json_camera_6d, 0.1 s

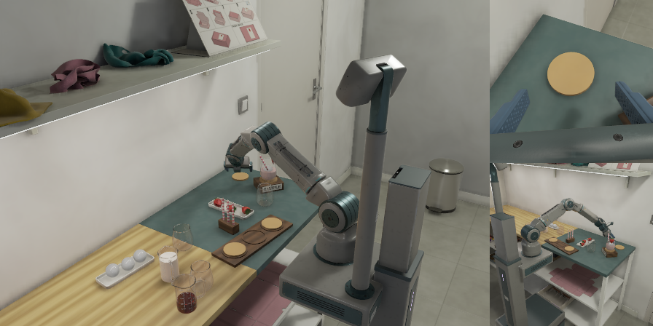R -28 30 2189, 7 34 94, 100 1 -8, 104. Base. Camera 1015, -2 -91 -42
{"arm": {"position": [-0.028, 0.030, 2.189], "rotation": [0.040, -0.939, 0.342, 0.997, 0.014, -0.079], "gripper": 0.104}, "base": [0.000, 0.000, 0.000]}

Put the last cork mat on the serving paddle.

{"arm": {"position": [-0.027, 0.033, 2.196], "rotation": [0.043, -0.939, 0.341, 0.997, 0.017, -0.079], "gripper": 0.104}, "base": [0.000, 0.000, 0.000]}
